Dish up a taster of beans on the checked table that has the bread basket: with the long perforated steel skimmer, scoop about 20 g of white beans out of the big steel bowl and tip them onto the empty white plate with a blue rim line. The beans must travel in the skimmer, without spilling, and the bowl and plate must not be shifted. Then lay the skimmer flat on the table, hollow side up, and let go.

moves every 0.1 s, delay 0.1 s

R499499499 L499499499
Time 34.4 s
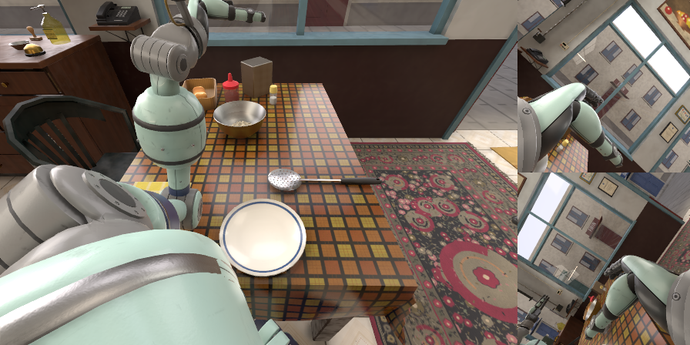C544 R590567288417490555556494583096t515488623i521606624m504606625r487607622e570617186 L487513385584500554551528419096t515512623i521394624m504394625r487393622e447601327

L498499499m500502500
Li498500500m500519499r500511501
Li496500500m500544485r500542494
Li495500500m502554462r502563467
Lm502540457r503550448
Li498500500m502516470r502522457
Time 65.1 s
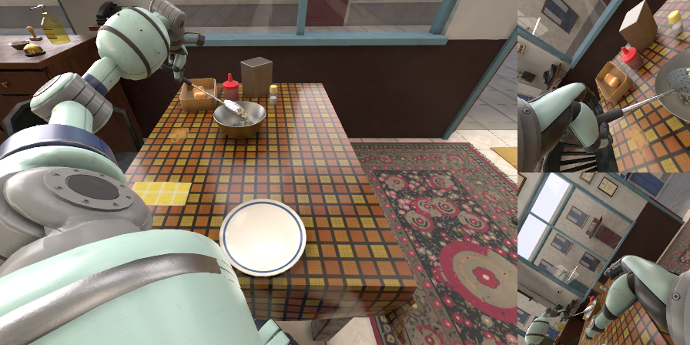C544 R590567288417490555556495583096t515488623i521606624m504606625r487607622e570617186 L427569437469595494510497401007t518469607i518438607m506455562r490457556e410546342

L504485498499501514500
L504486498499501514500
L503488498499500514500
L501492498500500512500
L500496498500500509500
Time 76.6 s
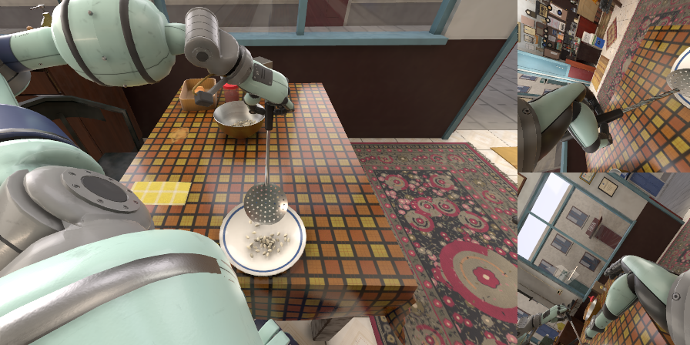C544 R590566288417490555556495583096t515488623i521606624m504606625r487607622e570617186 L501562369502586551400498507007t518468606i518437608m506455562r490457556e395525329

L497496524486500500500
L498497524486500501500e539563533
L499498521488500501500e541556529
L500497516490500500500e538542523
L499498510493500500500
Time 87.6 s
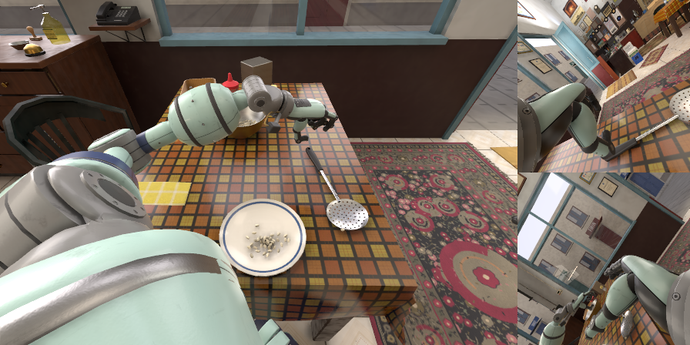C544 R590567288417490555556495583096t515488623i521606624m504606625r487607622e570617186 L534586379532592521409536478026t516482607i516424607m506457574r490460566e419572340

hold
hold
hold
hold
hold
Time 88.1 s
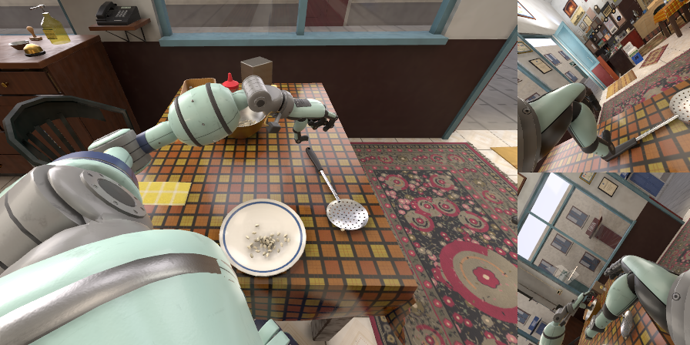C544 R590567288417490555556495583096t515488623i521606624m504606625r487607622e570617186 L534586379532592521409536478026t516482607i516424607m506457574r490460566e419572340

done
